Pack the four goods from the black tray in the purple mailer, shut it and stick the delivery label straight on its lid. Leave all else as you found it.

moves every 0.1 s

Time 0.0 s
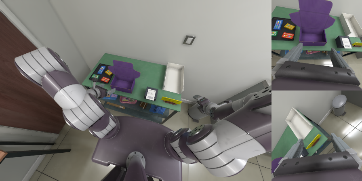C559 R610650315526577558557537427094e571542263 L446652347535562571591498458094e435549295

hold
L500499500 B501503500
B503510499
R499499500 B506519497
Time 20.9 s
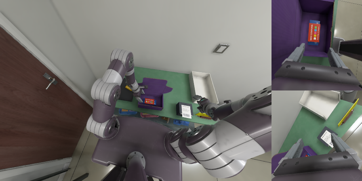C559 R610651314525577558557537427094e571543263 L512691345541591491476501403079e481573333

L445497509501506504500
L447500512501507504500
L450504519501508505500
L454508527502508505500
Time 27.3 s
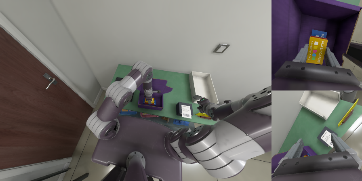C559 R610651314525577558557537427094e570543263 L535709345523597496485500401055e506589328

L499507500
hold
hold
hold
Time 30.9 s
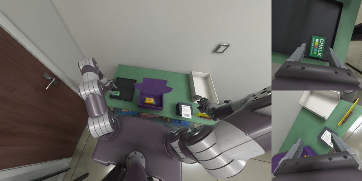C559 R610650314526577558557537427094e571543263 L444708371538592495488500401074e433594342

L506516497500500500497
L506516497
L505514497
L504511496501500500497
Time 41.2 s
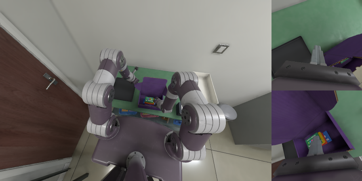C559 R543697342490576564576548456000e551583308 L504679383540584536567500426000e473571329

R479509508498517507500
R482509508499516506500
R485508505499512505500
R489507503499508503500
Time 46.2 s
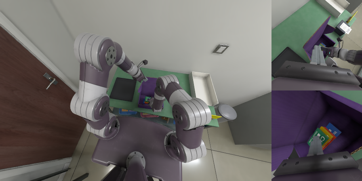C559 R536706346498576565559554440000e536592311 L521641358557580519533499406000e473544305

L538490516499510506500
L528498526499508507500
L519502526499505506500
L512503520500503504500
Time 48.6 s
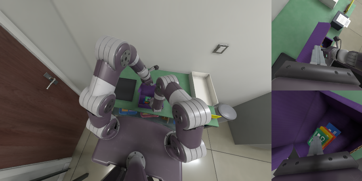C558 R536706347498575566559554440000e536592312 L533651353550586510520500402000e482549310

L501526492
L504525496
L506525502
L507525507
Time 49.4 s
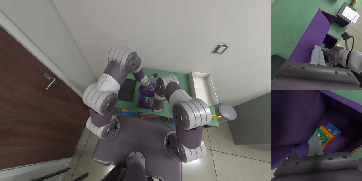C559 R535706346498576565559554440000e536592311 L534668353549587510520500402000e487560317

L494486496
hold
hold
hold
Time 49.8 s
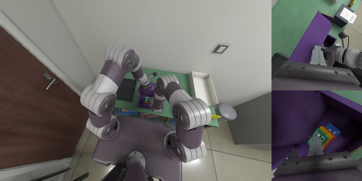C559 R536706346498576565559554440000e536592311 L533664352549586510520500402000e485557315

R501495498 L499483500
R502483496499500500540 L497467500
R503468495501499504540 L498465499
R505463491502498508540 L498472498
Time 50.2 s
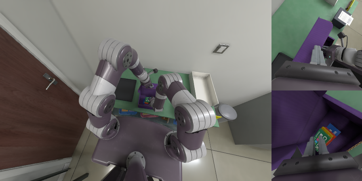C559 R536699344496576565558555440031e538585308 L532655351549586510520500402000e482550309

R507466490504498513537 L493478498
R509472491505498516500 L484483501
R510476491505497518500 L472488506
R510477490505497518500 L464493512
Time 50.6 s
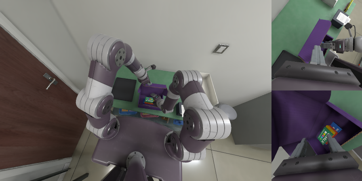C559 R539688342481571568548567444068e552577305 L527648352549586510520500402000e477545307

R510477490505497518500 L461504518500500499500
R511477490505497518500 L461515523
R516478490506497518500 L464523525500500499500
R522478490506496518500 L466528523
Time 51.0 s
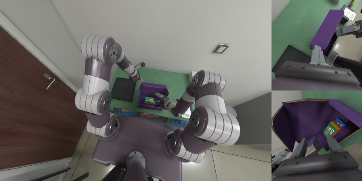C559 R545677338459556572529583452068e571575300 L510652362551586510520500402000e470549314

R532481491506495517500 L470534514
R542485491505495514500 L474538504501500499500
R549492494504495509500 L483539492
R551499497503495505500 L490537484
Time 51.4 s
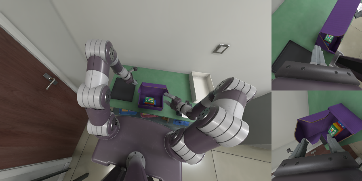C559 R561671335445542572515590459068e593577291 L499667365552585510520500402000e465559324

R550503504500494503500 L495529483
R545503511496492502500 L497520487
R530500519491490502500 L498510493
R514497524487489502500
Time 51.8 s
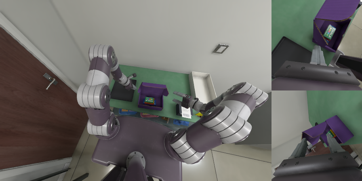C559 R578672339435542563515589456068e602580290 L497676360552585511520500402000e464565327

R499494525486489502500
R492492524486490502500
R489492523486490503500
R490492521487491503500
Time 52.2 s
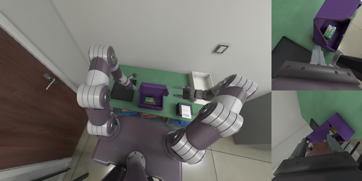C559 R577670350424551541521579442068e598580299 L498676359552585511520500402000e465564326

R492494516490493502500
R494495511493496501500
R497497505497498500500
hold
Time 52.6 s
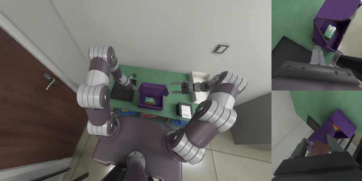C559 R574668355421554530524572435068e595581304 L498676359552585511520500402000e464564326

R499499498500500500500
hold
hold
R490499500 L503499499
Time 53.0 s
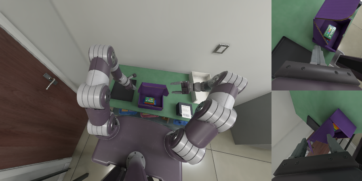C559 R574668355421554529524572435068e595581304 L498676359552585511520500402000e464564326

R480499501 L508499499
R475498501500501501500 L512499498
R476499502 L515499496
R477500502500500500500 L517499496
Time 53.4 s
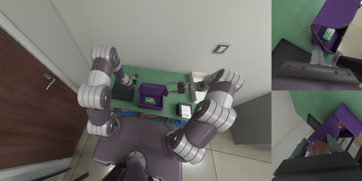C559 R566668356421553530523572434068e590579306 L503676359552585511520500402000e468564325

R478501502 L517499496
R480502500 L514499497
R483505498 L512499497500500499500
R487506494501500500500 L507500496
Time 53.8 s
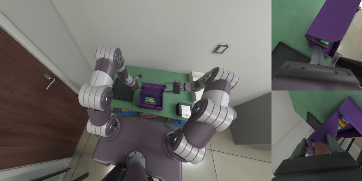C559 R557670356421553530524572434068e586578308 L509676358552585511520500402000e472565325

R492505490502499500500 L504501493
R495505486503498499500 L500502490
R496505482504497498500 L499504489e501502500
R496507479505496497500 L497506487e500502500
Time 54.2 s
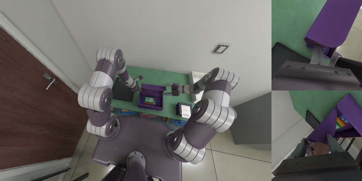C559 R555671352421552531526575439069e586578307 L510678355552585511520500402000e473565324

R496508477506495497500 L497508485e501504500
R496510476506494496500 L497510484
R496512476506494496500 L497512483
R495514476507494496500 L497513484
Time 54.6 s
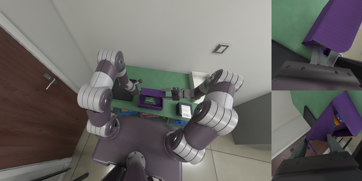C559 R555674342420552531532580449069e588578304 L509682349552585511520500402000e473567324

R495516477507494495500 L497515485
R496517479507494495500 L497515487
R496516482506494496500 L497515489
R497514485505495497500 L498512491
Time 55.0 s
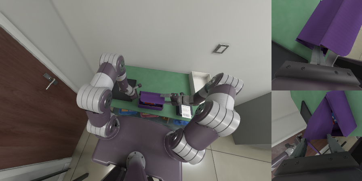C559 R554679335420552530539583460068e590582302 L508687344552585511520500402000e473572324

R498512488504497497500 L499510493
R499510491503498498500 L499507495
R499508494502498497500 L497506496
R503504503498497493500 L490502499
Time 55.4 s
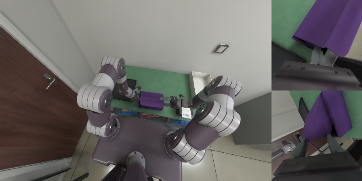C559 R553684330421553530544584467068e592585302 L507692341552585511520500402000e474576324

R506501511495496487500 L483497501
R507499511493497484500 L481487500
R506499506493497484500 L484478495
R506500504493498485500 L491466489500499500500
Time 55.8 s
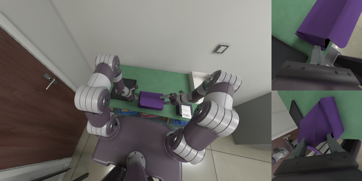C559 R556685333432570521561570463068e585577303 L501688341552585511520500402000e468571322

R506500505493498485500 L499457485
R506501505493499484500 L512456482500499500500
R506501506493500485500 L524462480500498500500
R504500504496501491500 L537476481
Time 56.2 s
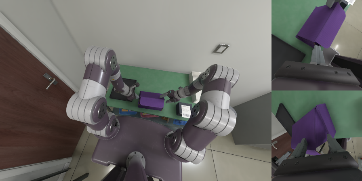C559 R559685336449585511575551458068e578571305 L505671334552585513523501403000e470556310

L547490484499499500500
R500500499500500499500 L552499485499499500500
R500500499 L552502484500498500500
L551504482
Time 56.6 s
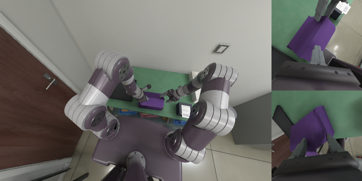C559 R559685337451587511576548457068e576570305 L525669328550585513525500403000e481555301

L549505480500499499500
L547506480
L543506482500499499500
L534505485
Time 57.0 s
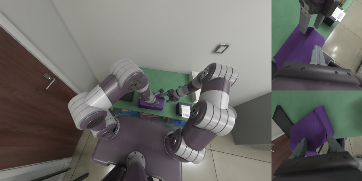C559 R559685337451587511576548457068e576570305 L544672321550585514526500404000e492560296

L523503489
L511501493
hold
hold
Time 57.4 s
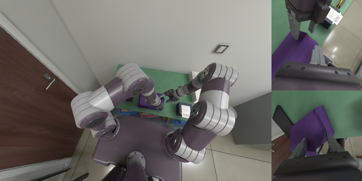C559 R559685337451587511576548457068e576570305 L551673318551585514527500404000e495562294

L500499499
R499501501 L500501500
R501507511 L501506504
R503515522 L501511507500499499500e509509509
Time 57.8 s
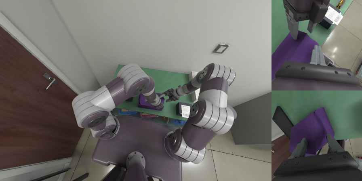C559 R560687340451587511576548457068e577572307 L551675320551585514527500404000e496563295

R504523528 L501511506
R504526528 L500507502
R502521521 L499506499
R501512512 L498508500
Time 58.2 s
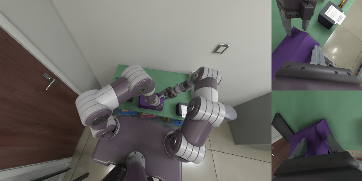C559 R561697349451586510576548457068e578583314 L552679321551585514528500404000e498566296

R500505504 L499517505
R499502499 L500524511
R498504496 L501528515
R498507493 L501527515
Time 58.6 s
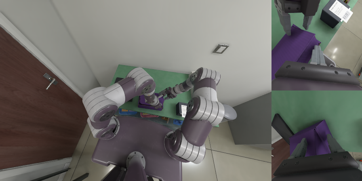C559 R561699350451587511576548457068e578585315 L552689326552584514527499404000e502575302

R498511491 L499523507
R498514491 L498515497
R498511492 L497506489
R498509493 L496495485
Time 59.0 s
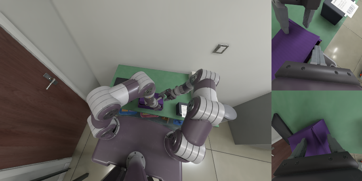C559 R561702348450586512575550457069e579588315 L552695323551585514527500404000e504581303

L497481486500499501500
L497470491500499503500
L492467501499499504500
L486469514499500505500
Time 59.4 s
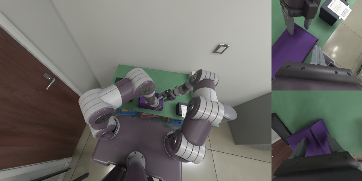C559 R560703347451586511576549457069e579588315 L550685321548586514528500404000e501572299

L479481527499500505500
L475495534499499504500
L476504531499499503500
L480507524499499503500
